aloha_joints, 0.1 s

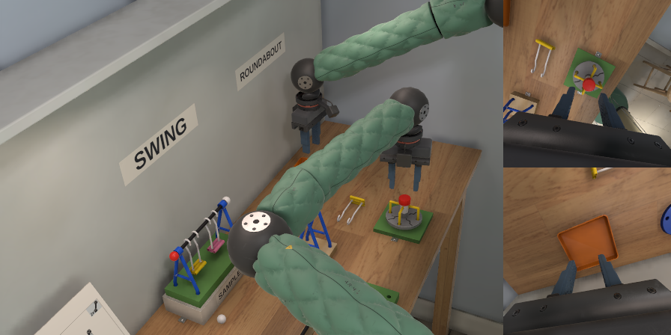R joints -49 136 29 88 121 -64 22, 847 -479 114, 0 0 -100, 1 100 0, 42. L joints 91 -12 -85 89 90 -94 -152, 545 -405 128, 0 0 -100, -96 -29 0, 44. Torso joints 544. Base. Camera 115 689 980, 52 -64 -56, -81 -57 -10
[1.586, -0.203, -1.489, 1.557, 1.578, -1.648, -2.653, 0.40, -0.862, 2.366, 0.509, 1.537, 2.120, -1.121, 0.379, 0.38, 0.544, 0.000, 0.000, 0.000]

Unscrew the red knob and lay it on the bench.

[1.580, -0.213, -1.491, 1.543, 1.572, -1.640, -2.700, 0.40, -0.863, 2.367, 0.509, 1.537, 2.119, -1.121, 0.379, 0.38, 0.544, 0.000, 0.000, 0.000]
